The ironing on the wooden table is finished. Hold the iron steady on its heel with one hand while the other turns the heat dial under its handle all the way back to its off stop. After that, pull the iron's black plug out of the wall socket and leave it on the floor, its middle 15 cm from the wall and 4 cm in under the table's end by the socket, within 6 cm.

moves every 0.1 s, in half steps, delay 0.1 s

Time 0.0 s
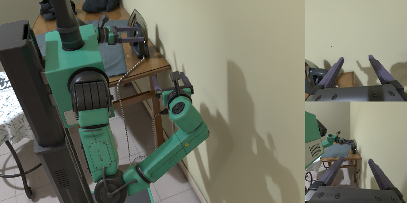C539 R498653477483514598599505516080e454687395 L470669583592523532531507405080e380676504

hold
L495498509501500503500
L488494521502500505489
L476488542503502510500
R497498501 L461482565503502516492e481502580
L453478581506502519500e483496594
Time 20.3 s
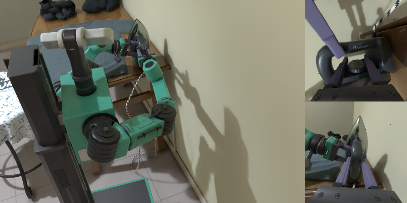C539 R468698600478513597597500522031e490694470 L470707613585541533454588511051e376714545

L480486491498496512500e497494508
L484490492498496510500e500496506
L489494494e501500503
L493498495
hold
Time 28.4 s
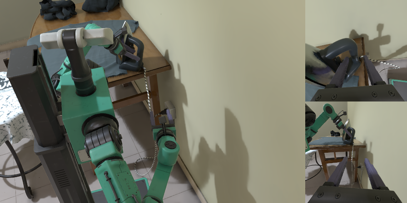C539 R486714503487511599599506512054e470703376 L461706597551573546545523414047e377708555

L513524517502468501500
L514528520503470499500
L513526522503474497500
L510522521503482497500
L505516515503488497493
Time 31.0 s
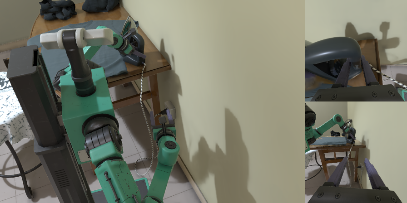C539 R486714503487510599599506512054e470703376 L467714617556570545540525412030e381709559

L502498535500528500500
L504500536500528500500
L502498535499526502500
L502498529499522502500
L501498522499518502500
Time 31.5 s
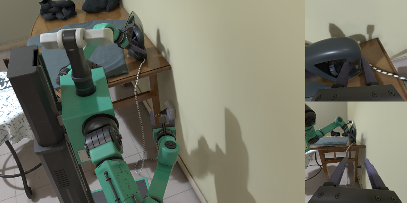C539 R486714503487511599599506512054e470703376 L468714626565570530518524405030e385707564

L500498511499510502500
L499498502
hold
hold
hold
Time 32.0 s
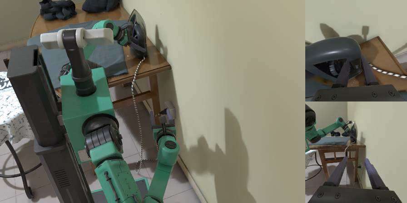C539 R486714503487511599599506512054e470703376 L468714629567570527512525404030e386707566

hold
L499498497499500502516
hold
L498498495
L496496494
L488488491498496499500
L477476487499490497500
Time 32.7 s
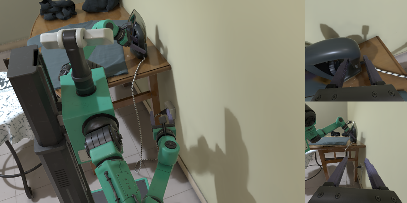C539 R486714503487511599599506512054e470703376 L466713628566570528515524404046e385706565

L462460482501486498500
L452450474500484500500
L457454461497488501500
L469468450497494503500
L490494433495502507500
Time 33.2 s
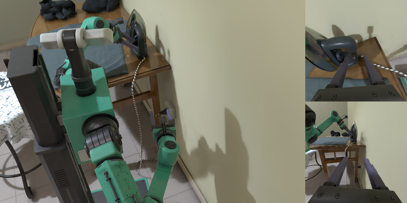C539 R486714503487511599599506512054e470703376 L457703619563570534524524406046e380707560

L512516415491510512500
L524530406491514514500
L527538401490518516500
L528540400488518515500
L528540400488518515500
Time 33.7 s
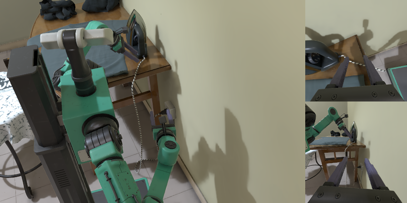C539 R486714503487511599599506512054e470703376 L462711594556580521510518402046e378708557

L531542405493516514500
L533548414495512513500
L540560438500504511500e511504510
L544570461510496508500e516506514
L549578477517490506500
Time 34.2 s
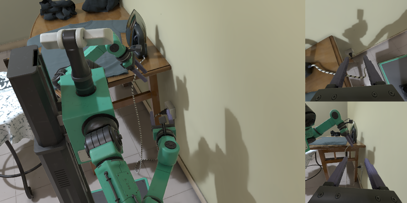C539 R486714503487511599599506512054e470703376 L473726575548586518502519402046e380707560

L552584487519486505500
L555586490520486503500
L553584489520486503500
L541574494518486502500
L530562500516488504500
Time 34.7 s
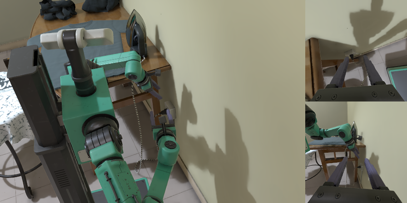C539 R486714503488511599599506512054e470703376 L486749573540583540514537408046e395701576

L525556503516490504500
L512554513516492504500
L503554522516494504500
L499554521516494504503e527518497
L498546516514496503500e547482517
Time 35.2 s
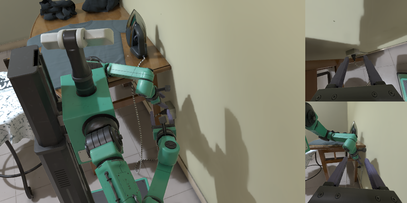C539 R486714503487511599599506512054e470703376 L490765577532577555520552417047e408705578

L496536516511496504500e552464526
L491532518509496503500e551462523
L489532519509496503500e549466518
L489532519507496505500e550474510
L491532518509496505500e551480506
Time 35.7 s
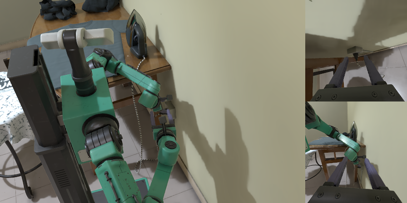C539 R486714503487511599599506512054e470703376 L488775582528572564521560423049e422696583

L490538522511496504500e559486500
L489544526513496505500e562492495
L488544527514494507500e560502488
L487550529515494505503e558514481
L484562537519492507500e562532469
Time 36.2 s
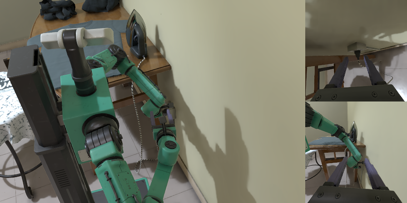C539 R486714503487511599599506512054e470703376 L486787590521564574522571433049e438696581

L484564537521492508500e556542463
L488548527515494505500e538538467
L490530516509496503500
hold
L498502499
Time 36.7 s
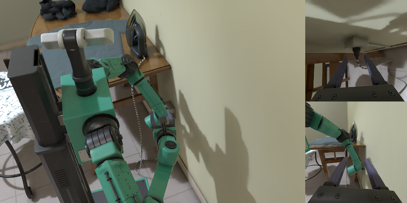C539 R486714503487511599599506512054e470703376 L483799597515554583522580444052e447704574

hold
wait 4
L499498502
hold
hold
hold
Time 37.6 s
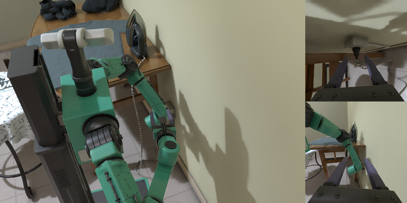C539 R486714503487511599599506512054e470703376 L483799597515555582522580443052e447704574

L501506509
L504512518
L508522531
L508530541502502501500e514512484
L508528543e519510482
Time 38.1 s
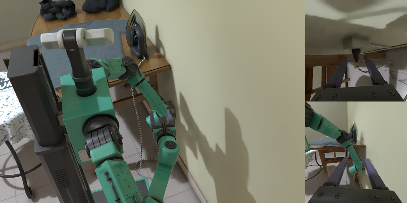C539 R486714503487511599599506512054e470703376 L485804604515554583521580444052e449706572

L509522539e514510484
L507518528
L504512518
hold
hold
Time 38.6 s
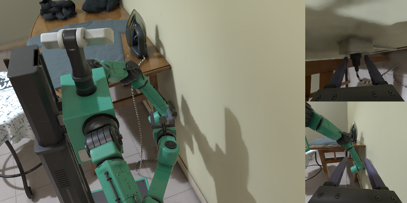C539 R486714503487511599599506512054e470703376 L486809611515554583521580444052e451709569

L498498499
L498498499500500500460
L500500500500500500460
L500500500500500500460
L498498499500500500463
hold
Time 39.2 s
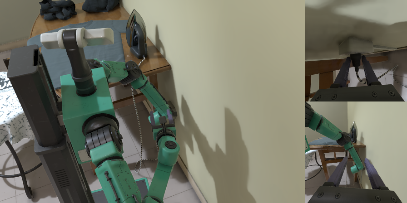C539 R486714503487511599599506512054e470703376 L486809611515554583521580444034e451709569

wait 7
L494498498
L489498496
L479498492
L468498488
L457498482500498500500
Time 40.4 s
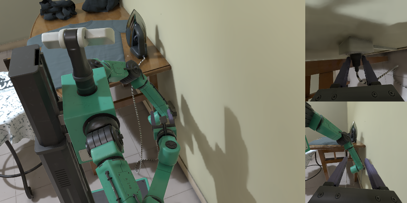C539 R487714504487511599599506512054e470703376 L486809611517553583521580444034e450708570

L448498479
L449498477499496502500
L477498481502494501500
L491504473505488504500
R503500499 L499508461509484505500e531526460
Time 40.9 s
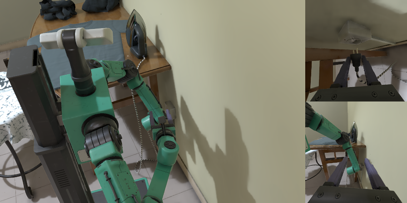C539 R486714503487511599599506512054e470703376 L477809605511553584524581446034e449710569

L504508453511480504500e541532445
L510506450511478504500e535534438
L508504460507482505500e524528447
L503504474505488504500e516516461
L500502487e509508480
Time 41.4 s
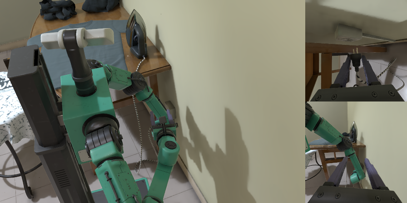C539 R486714503487510599599506512054e470703376 L479811594494546589528586458034e457717555

hold
hold
L500498500
hold
hold
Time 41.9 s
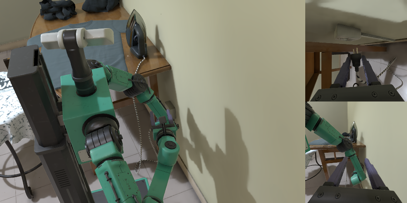C539 R486714503487510599599506512054e470703376 L479811594494545589528586458034e457718555

hold
hold
R498502499 L498502499
R498510499e504510501 L498510499e500512500
R500518500e504520501 L500518500e499520502
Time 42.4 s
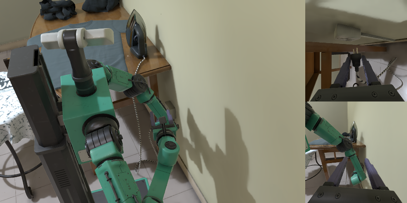C539 R486715503487511599599506512054e470703376 L479813593494545589528586458034e457719555

R500524500e502528501 L500524500e499526502
R498530499e502534501 L498530499e500532500
R498538499e502540501 L498538499e501540498
R498546499e499544502 L500544500e500546494
R498548499e499546502 L500548500e500548489
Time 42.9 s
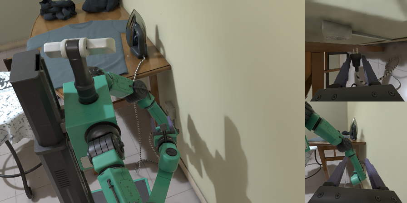C539 R486726503487511599599506512054e470713376 L479823594494545589528586458034e457729554

R498544499e499544502 L500546500e498546493
R498542499e500542500 L500542500e499544496
R498540499e502540501 L500540500e501542498
R500540500e502542501 L498538499e500540500
R500536500e502540501 L498536499e499538502
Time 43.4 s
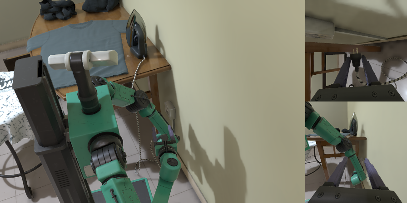C539 R486739503487510599599506512054e470725376 L479836593494545589528586458034e457741553

R498538499e500540500 L500538500e500540500
R498542499e500542500 L500540500e501542498
R498540499e502540501 L500538500e500540500
R498536499e502538501 L500536500e499538502
R498538499e500540500 L500538500e501540498
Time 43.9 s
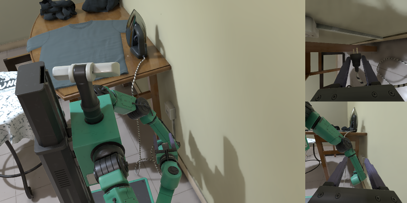C539 R486749503487510599599506512054e470736376 L479846593494545589528586458034e457752553

R498538499e500542500 L499538502e501540498
R500538500e502540501 L498538499e500540500
R500540500e502540501 L498540499e498542499
R498540499e500540500 L500538500e500542500
R498540499e500542500 L500540500e501542498
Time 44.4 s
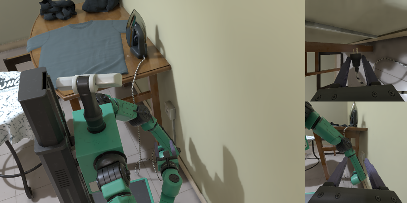C539 R486760503487510599599506512054e470748376 L479857593494545589528586458034e457763553

R498538499e502542501 L499538502e500540500
R500538500e502542501 L500538500e500540500
R500540500e502542501 L500540500e501542498
R498540499e500542500 L500540500e501542498
R498540499e500540500 L500538500e500542500
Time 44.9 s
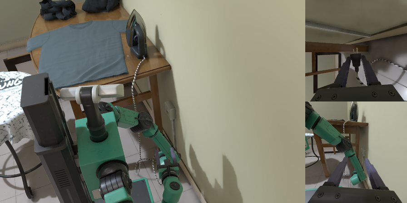C539 R486772503487510599599506512054e470759376 L479869593494545589528586458034e457775553

R498540499e500540500 L500540500e499542497
R500538500e502540501 L498538499e500540500
R500538500e502540501 L500536500e499540502
R498538499e500540500 L499538502e500542500
R498540499e500542500 L499542502e499544496
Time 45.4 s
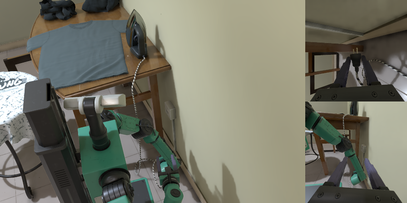C539 R486783503487510599599506512054e470770376 L479880594494545589528586458034e457786553

R498540499e500542500 L500540500e501542498
R500536500e502540501 L500534500e501538504
R500530500e504536499 L500530500e501534509
R498524499e504530499 L500524500e502528507
R498516499e502520501 L500516500e501518503
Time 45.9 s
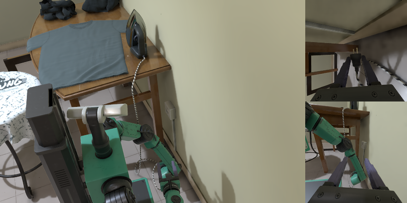C539 R486792503487510599599506512054e470781376 L479890594494546589528586458034e458796555

Re500510500 Le499510497
hold
hold
hold
L494504498497496497500
L490508498492494493500
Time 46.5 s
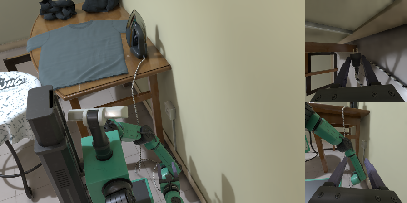C539 R486793503487510599599506512054e470782376 L479891593494546589528586457034e457797556

L484512498486490486500
L481516495481484482500
L476520496479482482500
L474520495478482479500
L475520493476480478500
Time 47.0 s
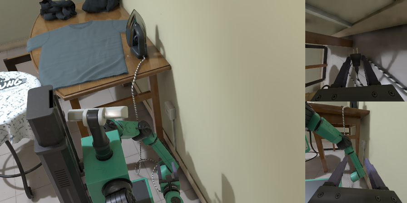C539 R486793503487510599599506512054e470782376 L473895592491561579545573449034e452793564

L477520494476480478500
L476520496478482479500
L475520493477482481500
L475520493475480480500
L477520494476480478500
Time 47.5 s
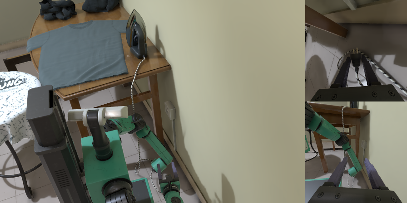C539 R486793503487510599599506512054e470782376 L467901590492579561567550445034e444788573

L477520492478482479500
L479518492477482481500
L482518496479484482500
L487520500484488486500
L498518512491490490500
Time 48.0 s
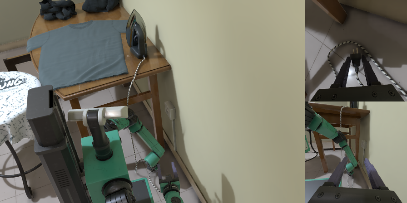C539 R486793503487510599599506512054e470782376 L461906589499591542583524450034e435786577

L513514528496492492500
L525510543499494491500
L533504555500494489500
L539500563502492490500
L541504568502492490500
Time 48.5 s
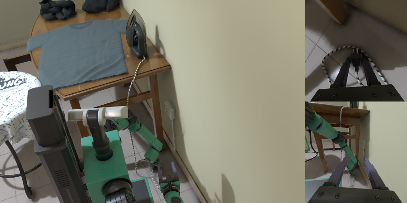C539 R486793503487511599599506512054e470782376 L467909599504592539588515455034e437788575

L538500565502494490500
L539502563503492491500
L525498549503494491500
L510504531502496494500
L488502510
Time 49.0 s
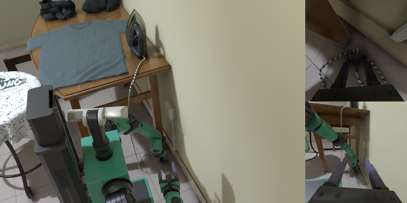C539 R486793503487510599599506512054e470782376 L475909614510592539591507460034e438793572

L467506479499502502500
L452504468497502503500
L451498465497502503500
L462498471498502506500
L475498482499502504500e497488508
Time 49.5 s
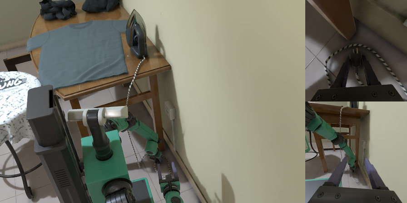C539 R486793503487510599599506512054e470782376 L466910608509592538591508459034e434788576

L488498491
L497498497
hold
hold
L500498500500500500512
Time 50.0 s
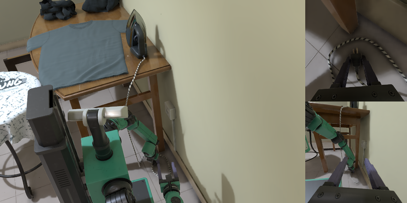C539 R486793503487511599599506512054e470782376 L463910607508592537591508458034e434787577

hold
hold
hold
hold
hold
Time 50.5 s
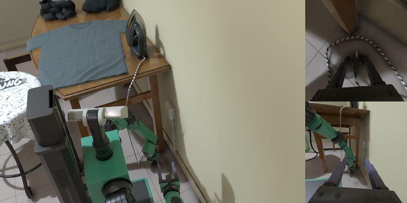C539 R486793503487511599599506512054e470782376 L463910607508593537591508458046e434787577

hold
L500496500502500501500
L498490499504500501505
L497470497506502506500
L496450492509504510508
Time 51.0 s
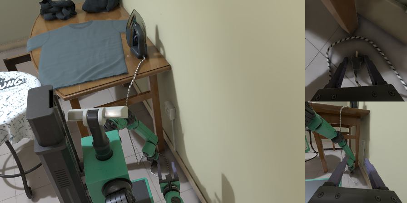C539 R486793503487511599599506512054e470782376 L463907606506592539590512458051e433785578

L497434484514506514500
L502426477517506519500
L516432461518508521500
L529446443520508522500
L541460428522508523500
